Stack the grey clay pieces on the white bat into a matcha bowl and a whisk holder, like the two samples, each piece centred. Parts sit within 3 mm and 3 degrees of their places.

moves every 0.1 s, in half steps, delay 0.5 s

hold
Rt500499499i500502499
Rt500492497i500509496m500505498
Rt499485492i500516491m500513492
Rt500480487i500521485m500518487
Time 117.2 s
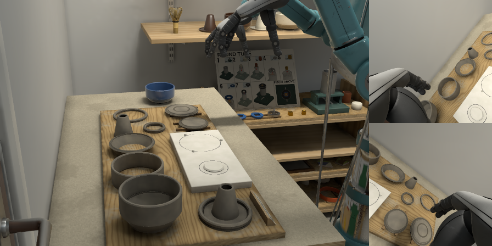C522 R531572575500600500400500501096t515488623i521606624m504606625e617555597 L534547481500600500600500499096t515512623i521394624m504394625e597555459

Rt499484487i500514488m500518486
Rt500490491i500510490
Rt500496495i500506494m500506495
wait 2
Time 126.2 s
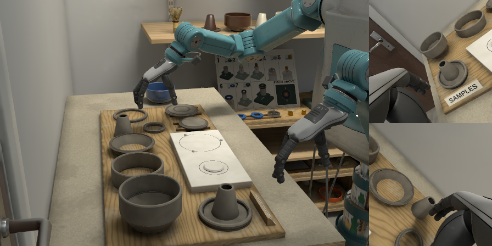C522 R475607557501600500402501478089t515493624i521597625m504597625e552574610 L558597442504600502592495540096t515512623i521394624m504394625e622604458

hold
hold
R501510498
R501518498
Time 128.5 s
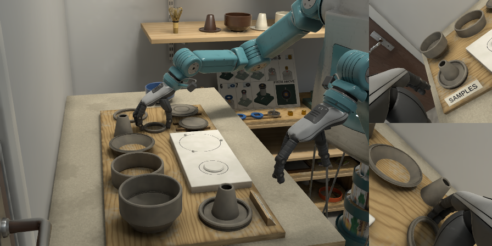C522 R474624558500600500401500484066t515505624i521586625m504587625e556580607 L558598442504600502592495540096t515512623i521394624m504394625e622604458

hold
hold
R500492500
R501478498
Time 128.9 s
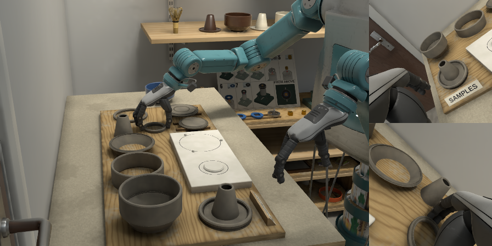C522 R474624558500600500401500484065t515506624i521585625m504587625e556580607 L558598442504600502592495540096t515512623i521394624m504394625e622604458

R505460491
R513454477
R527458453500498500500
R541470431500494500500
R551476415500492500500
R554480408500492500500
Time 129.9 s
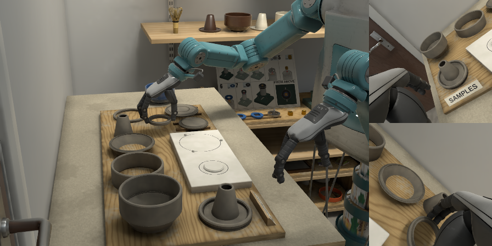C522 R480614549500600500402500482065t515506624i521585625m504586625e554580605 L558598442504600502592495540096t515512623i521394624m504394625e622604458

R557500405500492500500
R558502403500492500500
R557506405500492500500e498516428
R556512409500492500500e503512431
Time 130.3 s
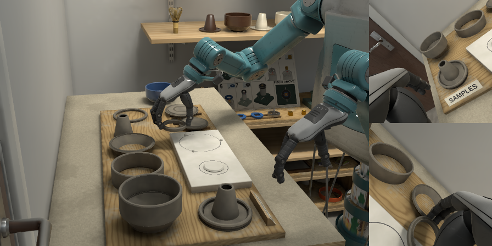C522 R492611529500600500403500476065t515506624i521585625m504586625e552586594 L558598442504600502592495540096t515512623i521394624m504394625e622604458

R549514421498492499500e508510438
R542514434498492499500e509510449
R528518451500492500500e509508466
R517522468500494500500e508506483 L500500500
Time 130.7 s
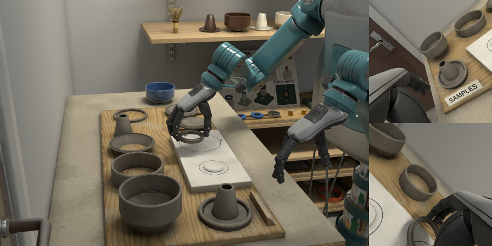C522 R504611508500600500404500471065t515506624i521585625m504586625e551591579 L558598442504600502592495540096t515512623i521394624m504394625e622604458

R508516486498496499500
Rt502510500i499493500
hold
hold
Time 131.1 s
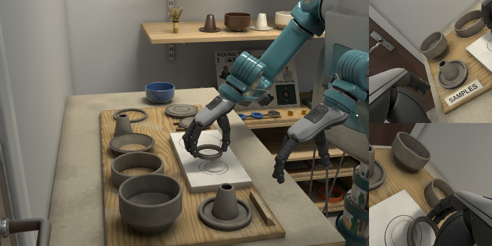C522 R515613491500600500406500465065t515506624i521585625m504586625e552593566 L558598442504600502592495540096t515512623i521394624m504394625e622604458

R500506500
R502514501
R500516503
R499512502
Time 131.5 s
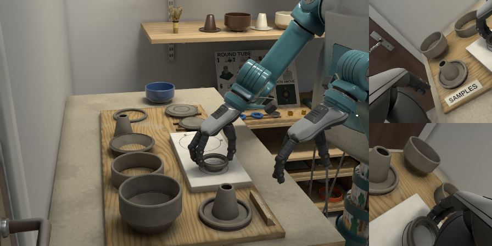C522 R517616487501600500407500462065t516506624i521585625m504586625e554594564 L558598442504600502592495540096t515512623i521394624m504394625e622604458

R500508500
Rt500509500
hold
hold
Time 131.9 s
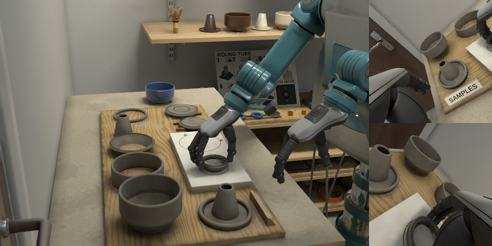C522 R517618487501600499407500462065t516506624i521585625m504586625e554594564 L558598442504600502592495540096t515512623i521394624m504394625e622604458

Rt500505500i500497500m500499500
Rt501500500i500501500m500500501
Rt500499500m500501500
Rt500498500i500501500m500502500
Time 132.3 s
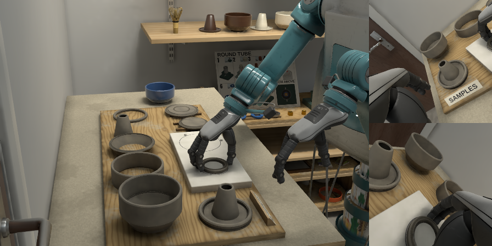C522 R517619487500600499407500462065t516506624i521585625m504586625e555595565 L559598442504600502592495540096t515512623i521394624m504394625e622604458

Rt500498500i500502500m500503500
Rt500497500i500503500m500503500
Rt499495500i500507500m500508500
Rm500508500
Rm500507500
hold
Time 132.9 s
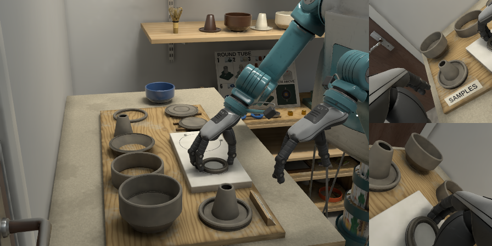C522 R517619487500600499407500462068t517504624i521587625m504587625e555595565 L558598442504600502592495540096t515512623i521394624m504394625e622604458

hold
Rm501501500
Rm501500500
hold
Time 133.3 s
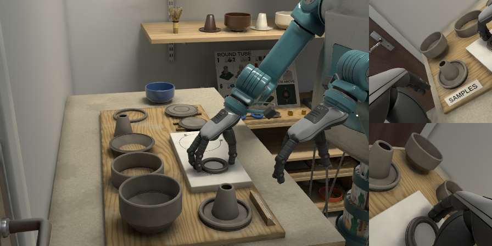C522 R517619487500600499407500462079t516500624i521593625m504594625e555595565 L559598442504600502592495540096t515512623i521394624m504394625e622604458

Rm500499500
R499492504m500498500
R498476516
R494470536m500498500
R489480560
R487492581500502500500t500495500i500506500m500504500
R486496596500504500500t500490499i500511499m499510500
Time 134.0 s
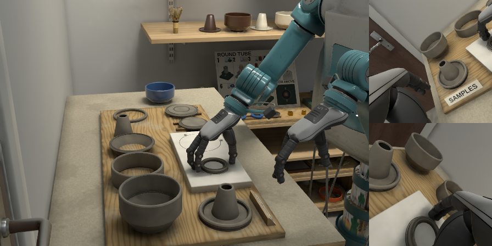C522 R517619487501600499407500462082t516499624i521594625m505597625e555595565 L558598442504600502592495540096t515512623i521394624m504394625e622604458

R486498603500506500500t500488498i500512498m500512499
R484500605500508500500e516476599
R484500605502508501500m500504499e518466600
R483500603502508501500
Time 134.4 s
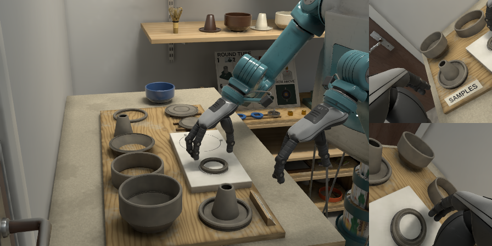C522 R515615497500600499407500462081t515498624i521594625m505595625e554594571 L558598442504600502592495539096t515512623i521394624m504394625e622604458

R484500605500508500500
R484500605500506500500
R484500605502506501500
R484500602502508501500
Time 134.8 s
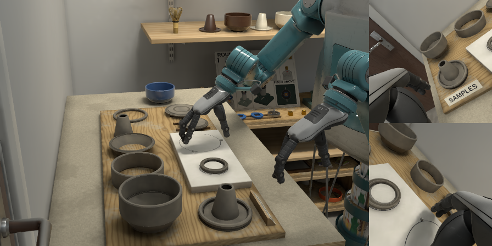C522 R512614519500600499406500467096t515486622i521608623m504607624e557591591 L559598442504600502592495539096t515512623i521394624m504394625e622604458

R486502596500508500500
R488504584500508500500
R491508567500508500500
R493516548503508500500
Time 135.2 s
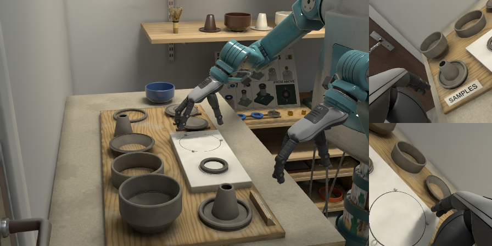C522 R509614541499600499404499471096t515485622i521608623m504608624e563581611 L558598442504600502592495539096t515512623i521394624m504394625e622604458

R495516529
R499510512
hold
hold
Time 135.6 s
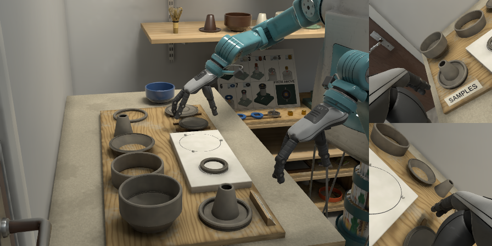C522 R506615560499600499403499477096t515485622i521608623m504608624e570566627 L559598442504600502592495539096t515512623i521394624m504394625e622604458

hold
R498510499
R498520499
R498526499
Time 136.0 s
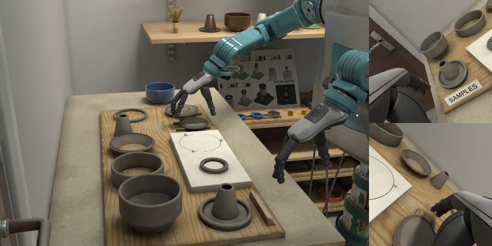C522 R506617565499600500402499479096t515485622i521608623m504608624e573563630 L558598442504600502592495540096t515512623i521394624m504394625e622604458

R500526500
R500522500
R500516500
R500508500499502502500
hold
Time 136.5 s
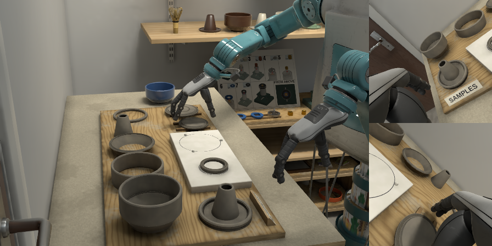C522 R505619565499600500402499480096t515485622i521608623m504608624e573564629 L558598442504600502592495540096t515512623i521394624m504394625e622604458

R500500500500500500500
Rt500504501i500496501m500498501
Rt500506502i500495502m500496501
Rm500496501
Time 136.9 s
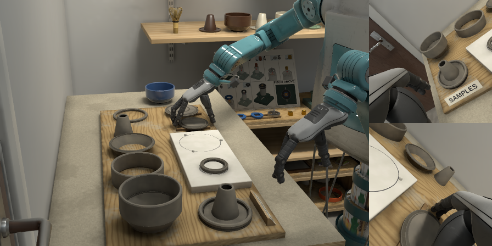C522 R505624565499600500402499480096t515485622i521608623m504608624e574567628 L558598442504600502592495540096t515512623i521394624m504394625e622604458

Rt499500500i500501500m500501500
Rt500505502i500497501m500498501
Rt500501500i500499500m500498500
Rt500504501i500498501m500497500
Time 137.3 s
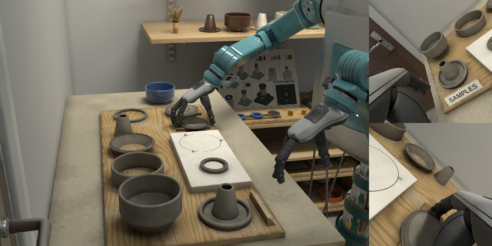C522 R505624565499600500402499480096t515486622i521607624m504608624e575568628 L558598442504600502592495540096t515512623i521394624m504394625e622604458

Rt500504500i500499500m500496500
Rt500500501i500503499m500495500
Rm500495500
Rt500502501i500498501m499500500
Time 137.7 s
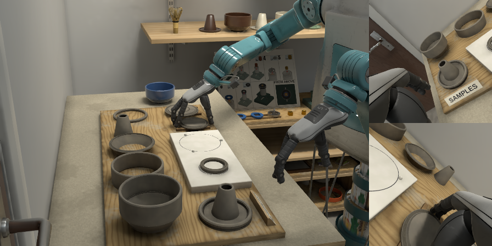C522 R505624565499600500402499480096t515490624i521604625m504605625e575567628 L558598442504600502592495540096t515512623i521394624m504394625e622604458

Rt500507502i500494502m500500501
Rt500510502i500492502m500499500
Rm501497500
Ri500495501
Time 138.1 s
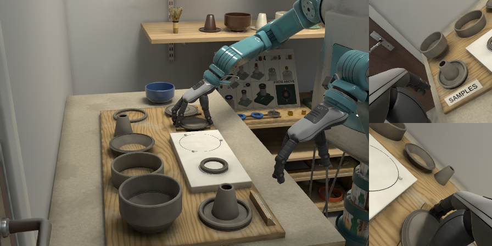C522 R505624565499600500402499480094t515493624i521602625m504601625e575567628 L559598442504600502592495540096t515512623i521394624m504394625e622604458

Rm500497500
hold
hold
R501496498
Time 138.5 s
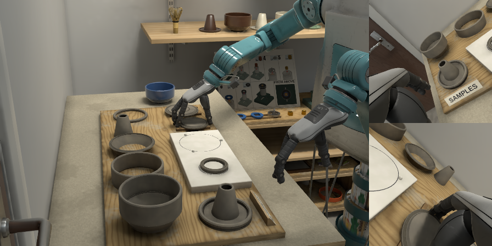C522 R505624565499600500402499480091t515494625i521601626m504601626e575567628 L559598442504600502592495540096t515512623i521394624m504394625e622604458

R501492498
R500486497
R501482496
R500476490
R502474481
R505474461
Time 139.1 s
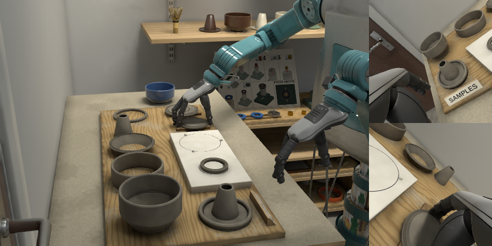C522 R505624565499600500402499480090t515495625i521600626m504600625e575567628 L558598442504600502592495540096t515512623i521394624m504394625e622604458

R510476442
R510476422500496500500
R514476407500494500500
R516478395500492500500
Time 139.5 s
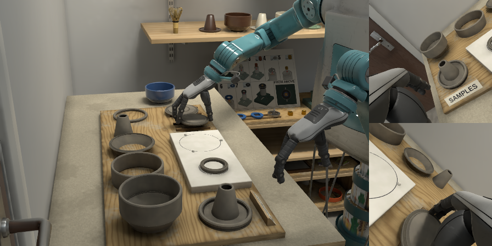C522 R505620563499600500402499480090t515495625i521600626m504600625e574566628 L558598442504600502592495540096t515512623i521394624m504394625e622604458

R517482391498492499500
R517486391498492499500
R517488391500494500500
R518492390500494500500
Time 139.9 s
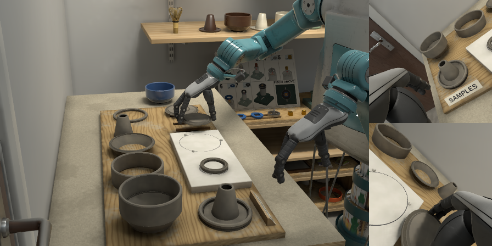C522 R507615550499600500402499479090t515495625i521600626m504600625e568573621 L559598442504600502592495540096t515512623i521394624m504394625e622604458

R516496388500492500500
R517502391499492502500e477516403
R516506395499492502500
R514510407500492500500
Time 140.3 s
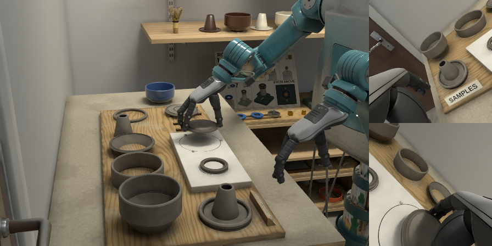C522 R511611527499600500404499473090t515495625i521600626m504600625e559586602 L558598442504600502592495540096t515512623i521394624m504394625e622604458

R513512421498492499500
R509518443497494500500
R506520464499494502500
R502514484500496500500
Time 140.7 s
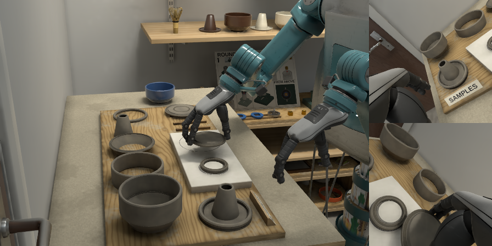C522 R514611504499600500405499469090t515495625i521600626m504600625e553592579 L558598442504600502592495540096t515512623i521394624m504394625e622604458

hold
R500500500t499506501i499495501m501497500
hold
hold
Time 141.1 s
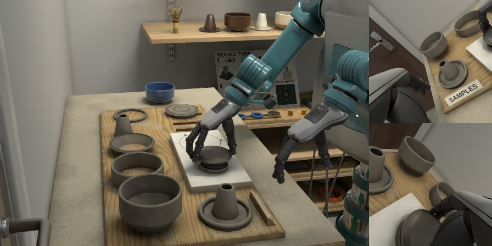C522 R517614489499600500407499464090t515495625i521600626m504600625e552593565 L558598442504600502592495540096t515512623i521394624m504394625e622604458

R500506500t500508502i499495501m500496501
R502514501498500499500
R500516503
R499512502497500500500
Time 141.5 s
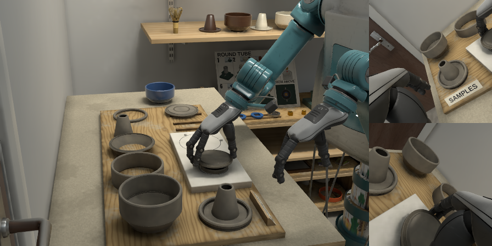C522 R517615487499600500407499463090t515494625i521600626m504600625e553594564 L558598442504600502592495540096t515512623i521394624m504394625e622604458

hold
R500502500
hold
hold
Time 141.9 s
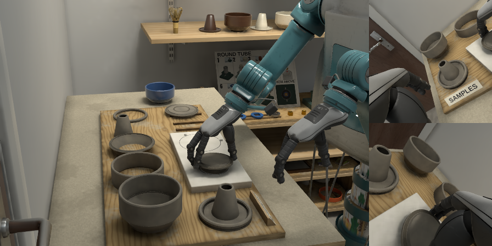C522 R517617487500600499407499463090t515494625i521599626m504599626e553594565 L558598442504600502592495540096t515512623i521394624m504394625e622604458

Rt500504501i500498500m500499500
Rt500501500i500499500m500499500
Rt500499500i500501500m500501500
Rt500499500i500502500m500502500
Rt500498500i500502500m500503500
Rt500498499i500502499m500503500
Rt500498499i500502499m500504500
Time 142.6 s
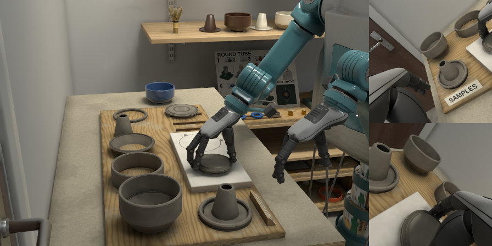C522 R517618487499600498407499462091t515494625i521599626m504599626e554595566 L558598442504600502592495540096t515512623i521394624m504394625e622604458

Rt500498499i500503499
hold
hold
Rt501499500i500503499m500501500
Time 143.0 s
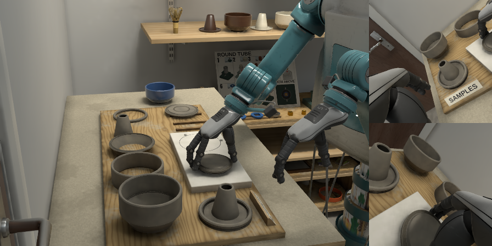C522 R517618487499600498407499462095t515492624i521602626m504601626e554595566 L559598442504600502592495540096t515512623i521394624m504394625e622604458

Rt501499500
Rt501499500
Rt500499500
hold
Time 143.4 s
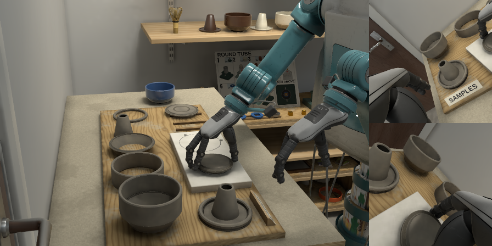C522 R517618487499600498407499462096t514490623i521603625m504605626e554595566 L558598442504600502592495540096t515512623i521394624m504394625e622604458

hold
hold
hold
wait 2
R499480502
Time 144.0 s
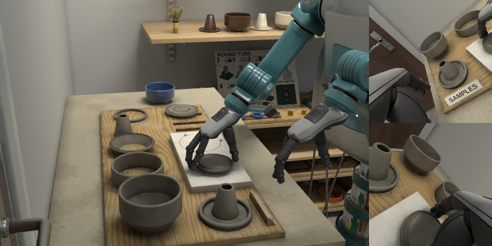C522 R517618487499600498407499462096t515487623i521605624m504606626e554595566 L558598442504600502592495540096t515512623i521394624m504394625e622604458

R492462504
R472460516
R447470532t500497499i500503499m500503498e470476522
R426486546501502498500t500492496i500510495m500509495
R414498552501506498500t500487493i500514492m500512492
R410506554500506500500t500485491i500516489m500513491
R407504554500506500500t503487490i500514489m500512491
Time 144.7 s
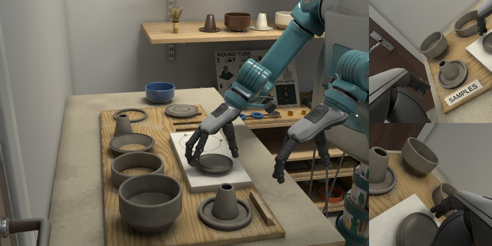C522 R516615488499600498407499463096t515488623i521605624m504606626e553594565 L559598442504600502592495540096t515512623i521394624m504394625e622604458

R408504555500506500500t502492493i500510491m500509493
R408506555502508501500t500496496i500504495
R408506555502508501500
R413506553500506500500
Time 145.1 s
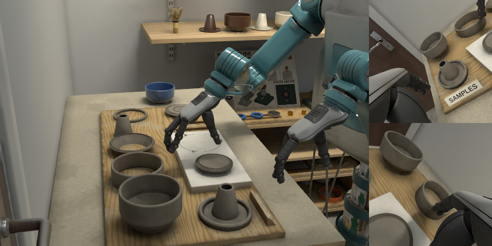C522 R502611496500600499407500464096t515479619i521612622m504614621e547589571 L558598442504600502592495539096t515512623i521394624m504394625e622604458

R422506548499506502500t499500500
R434510540500506503500
R452518529502508501500
R471522518
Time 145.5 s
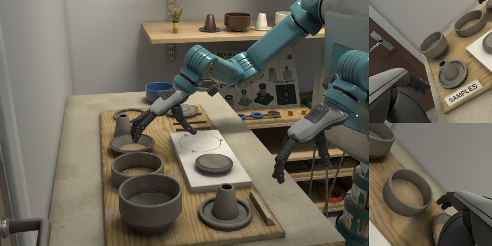C522 R483612508500600499405500469096t517467610i521626610m504626612e543584576 L558598442504600502592495540096t515512623i521394624m504394625e622604458

R487516507500504500500
R496506502
hold
hold
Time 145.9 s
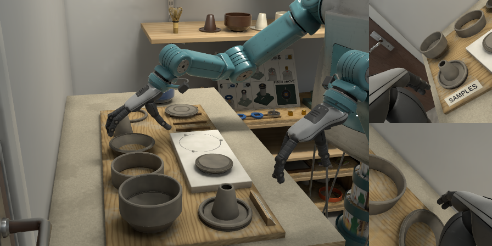C522 R466614518500600499404500473096t515467610i521626610m504627611e539580577 L558598442504600502592495540096t515512623i521394624m504394625e622604458

R500510500
R500520500
R500526500
R500526500
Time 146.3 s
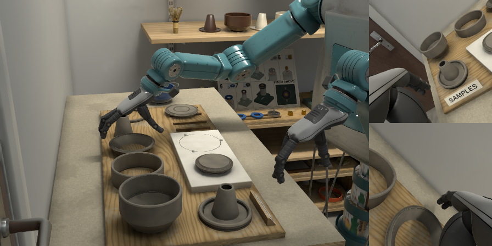C522 R462617521500600500403500476096t515467610i521626610m504627611e538579576 L559598442504600502592495540096t515512623i521394624m504394625e622604458

R500522500
R500516500
R500510500
hold
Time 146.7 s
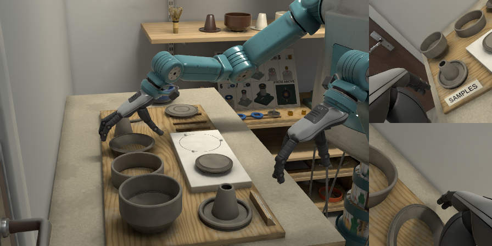C522 R462619521500600500403500476096t515467610i521626610m504627611e539580576 L558598442504600502592495540096t515512623i521394624m504394625e622604458

hold
Rt500503502i500499501m500498502
Rt500506504i500497503m500495504
hold
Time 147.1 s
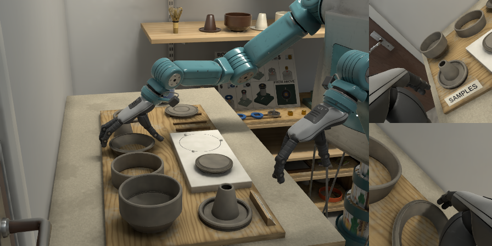C522 R462624521500600500403500476096t515467610i521626610m504627611e540581575 L558598442504600502592495540096t515512623i521394624m504394625e622604458

Rt500503502i500496503m500495504
Ri500496504
hold
Rt500501501
hold
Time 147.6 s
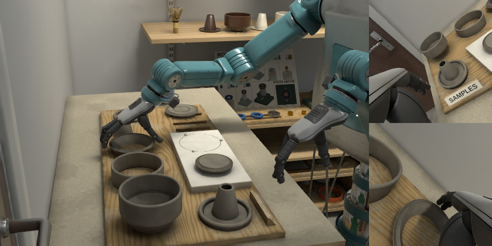C522 R462624521500600500403500476096t515471612i521624612m504624614e540581575 L558598442504600502592495540096t515512623i521394624m504394625e622604458

Rt500501501
Ri500497501m500498500
Rt500505502i500490504m500495502
Rt500509504i500488506m500494503
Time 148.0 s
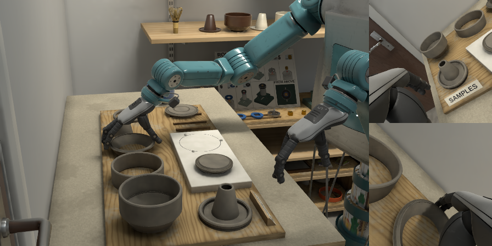C522 R462624521500600500403500476096t515472614i521620616m504620617e540581575 L558598442504600502592495540096t515512623i521394624m504394625e622604458

Ri500490505
Rt500509504m500497501
Rt500510504i500490504m500497501
hold
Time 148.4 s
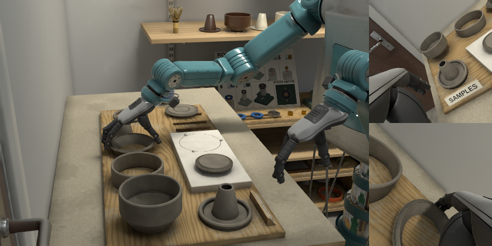C522 R462624521500600500403500476096t515474615i521618616m504619617e540581575 L558598442504600502592495540096t515512623i521394624m504394625e622604458

Rt500508503
R500502500
R500498500
R501494498
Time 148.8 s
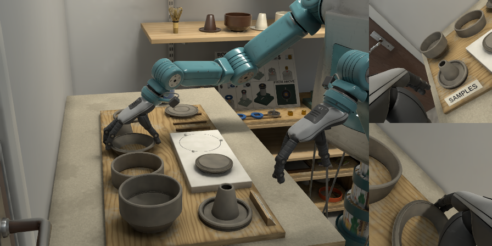C522 R462624521500600500403500476096t515476616i521616618m504614619e540581575 L559598442504600502592495539096t515512623i521394624m504394625e622604458

R503486500
R506480499
R510474497e496492512
R518472496t499506502i499489505m500496502
R536470493
